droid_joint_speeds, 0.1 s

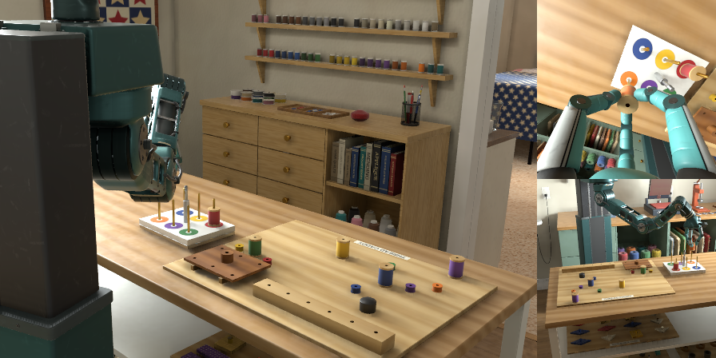R joints -24 59 73 24 -94 151, 613 283 983, 7 4 -100, -47 -88 -7, 24, tips 0 -18 152, 19 11 152, -19 11 152. Torso joints 566. Base. Camera -633 -582 1404, 88 39 -27, 42 -91 2

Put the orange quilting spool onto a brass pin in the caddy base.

[0.01, -0.09, 0.03, 0.00, 0.05, -0.03, 0.94, 0.000, 0.000, 0.000, 0.000, 0.000, 0.000, 0.000, 0.000, 0.000, 0.000, 0.000, 0.000, 0.00]
